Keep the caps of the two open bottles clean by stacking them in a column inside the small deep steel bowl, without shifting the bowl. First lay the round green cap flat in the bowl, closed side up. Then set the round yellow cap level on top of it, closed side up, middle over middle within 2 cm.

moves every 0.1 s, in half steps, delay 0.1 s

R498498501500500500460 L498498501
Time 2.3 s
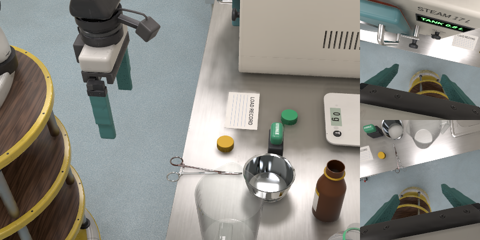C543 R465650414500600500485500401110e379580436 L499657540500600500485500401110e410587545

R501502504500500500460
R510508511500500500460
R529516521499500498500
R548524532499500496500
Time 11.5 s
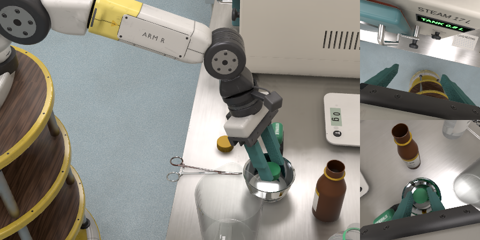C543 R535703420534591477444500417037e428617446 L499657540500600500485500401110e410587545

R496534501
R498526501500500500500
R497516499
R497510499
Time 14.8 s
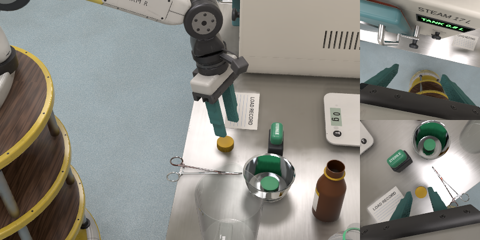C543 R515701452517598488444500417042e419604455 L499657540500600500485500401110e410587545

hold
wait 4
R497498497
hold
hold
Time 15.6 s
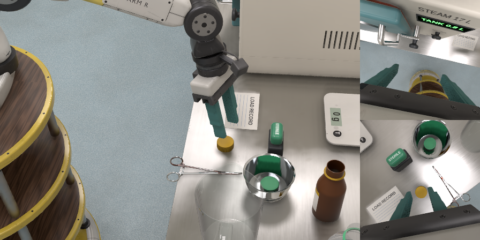C543 R515701452517598488445500417042e419604455 L499657540500600500485500401110e410587545

hold
R498508501501500502520
R498520501
R498532501
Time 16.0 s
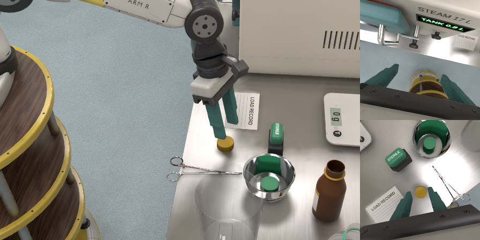C543 R515703452517598488445500417042e420605455 L499657540500600500485500401110e410587545

R497540499
R497536499
R497526499
R496518501
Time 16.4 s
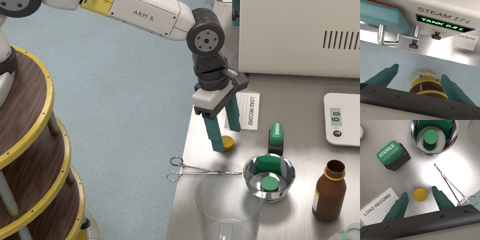C543 R515711451516598488445499417062e422608456 L499657540500600500485500401110e410587545

R496512501
R497506499
R497502499
hold
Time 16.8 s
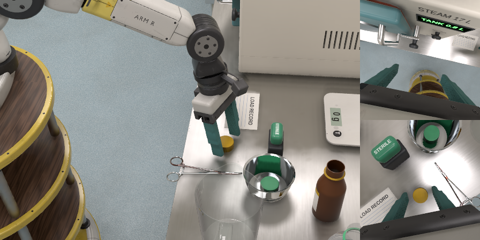C543 R514713451516598488445499417062e423609456 L499657540500600500485500401110e410587545

hold
R498498501502500499472
hold
hold
hold
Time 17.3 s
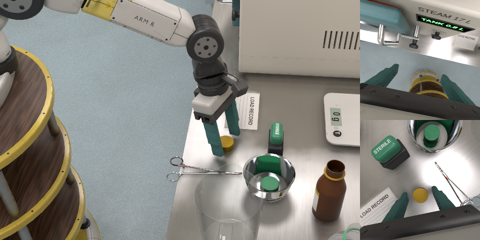C543 R514713452517598489445500417062e423609455 L499657540500600500485500401110e410587545

hold
hold
R497496499
R497488499
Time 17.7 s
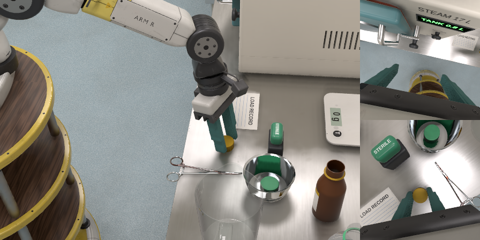C543 R515713452517598489445500417037e423609455 L499657540500600500485500401110e410587545

R499476498
R502454493
R507436483
R519428465
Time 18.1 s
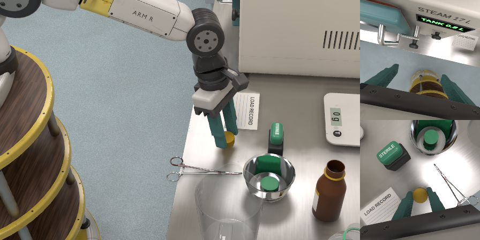C543 R515706451517598489445500417037e421606454 L499657540500600500485500401110e410587545

R532430448
R540442433
R543456425499500498500
R548474421
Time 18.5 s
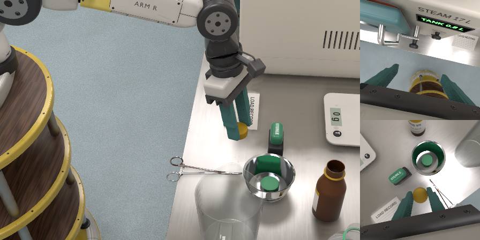C543 R522693440517598489445500417037e423610450 L499657540500600500485500401110e410587545

R551488422
R541508432
R530524449
R515526471
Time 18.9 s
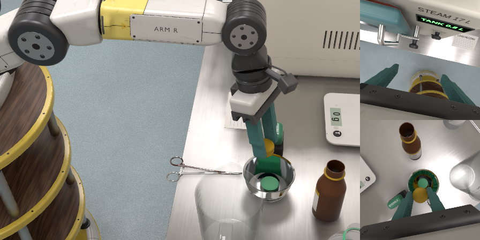C543 R534691422517598489445500417037e436635442 L499657540500600500485500401110e410587545

R502522489
R497510499
hold
hold
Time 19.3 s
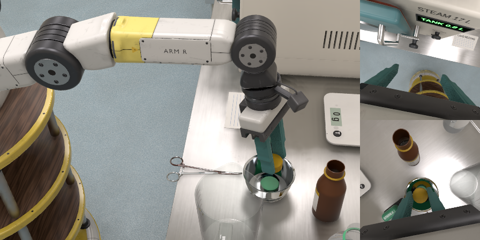C543 R536695420517598489445500417037e437638442 L499657540500600500485500401110e410587545

hold
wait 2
R492510501
R490524502
R490536502
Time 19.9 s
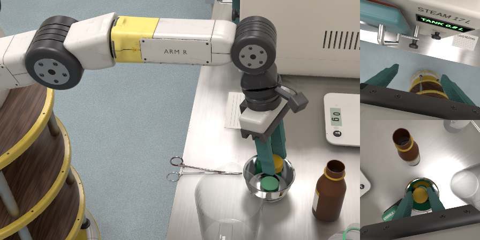C543 R536696420517598489445500417037e437637442 L499657540500600500485500401110e410587545

R494542502
R494540502
R496532499
R496520499
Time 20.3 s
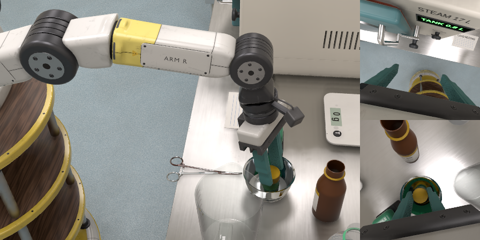C543 R535705420517598489445500417037e436634441 L499657540500600500485500401110e410587545

R496514501
R496506501
hold
R496500499
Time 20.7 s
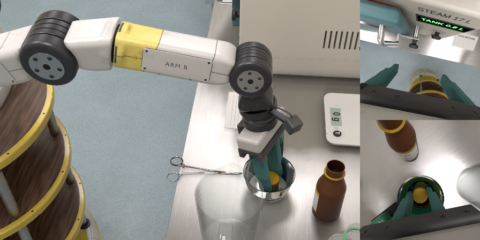C543 R535708420517598489445500417037e436635441 L499657540500600500485500401110e410587545

hold
hold
R496500499499500498505
hold
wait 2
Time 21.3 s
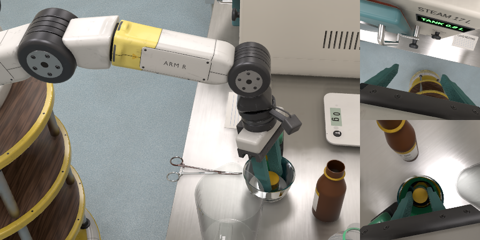C543 R535709420518598489445501417042e435633441 L499657540500600500485500401110e410587545

R496494501
R496488501
R496478501
R496464501
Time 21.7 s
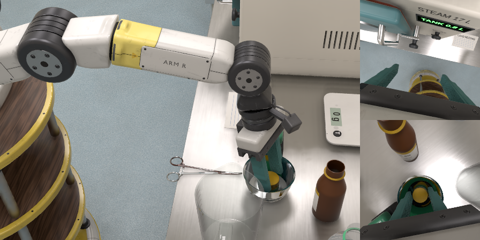C543 R535707420518598489445501417042e435633441 L499657540500600500485500401110e410587545

R496452501
R496448499
R496450499
R496452499
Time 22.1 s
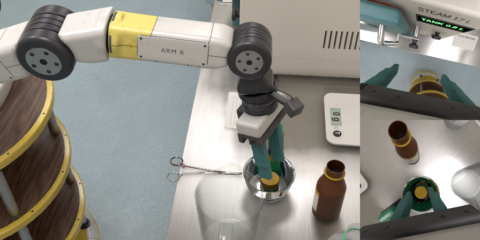C543 R535696420518598489445501417042e435633442 L499657540500600500485500401110e410587545

R496466501
R494484500
hold
hold
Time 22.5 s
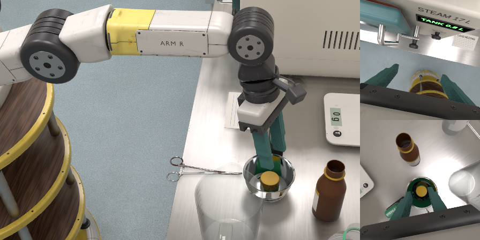C543 R535691420518598489445501417042e436634442 L499657540500600500485500401110e410587545

hold
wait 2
R492500503
hold
hold
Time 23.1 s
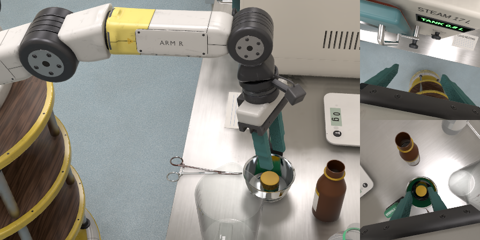C543 R535691420518598489445501417042e435633442 L499657540500600500485500401110e410587545

hold
R494488500500502500540
R492474501500500500540
R488452502500500500540
R480432503500500500540e512532504
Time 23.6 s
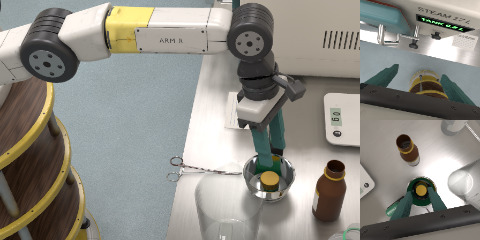C543 R535688420518598489444500417042e436634442 L499657540500600500485500401110e410587545

R468418505500500500540e501500504
R460412508500500500540e486462503
R458424509500500500530
R456446507
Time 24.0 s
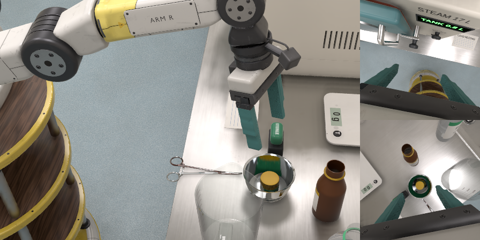C543 R529669421518598489444501417082e432626443 L499657540500600500485500401110e410587545

R460462508
R470476506
R482488502
hold
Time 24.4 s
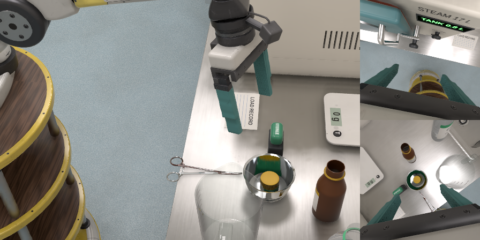C543 R523662423518598489444500417110e424613443 L499657540500600500485500401110e410587545

hold
hold
hold
hold
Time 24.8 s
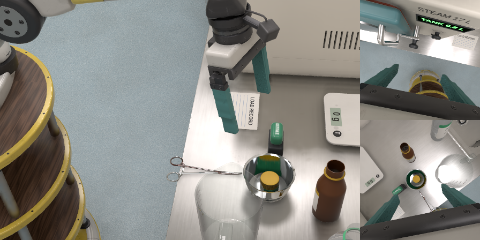C543 R522661423518598489444500417110e424613443 L499657540500600500485500401110e410587545

hold
hold
hold
hold
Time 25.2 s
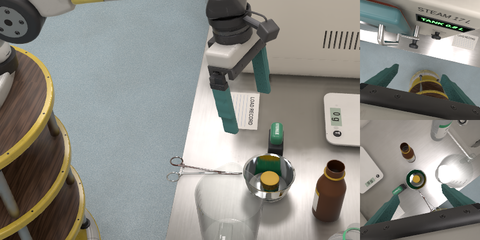C543 R522661423518598489444500417110e424613443 L499657540500600500485500401110e410587545

done
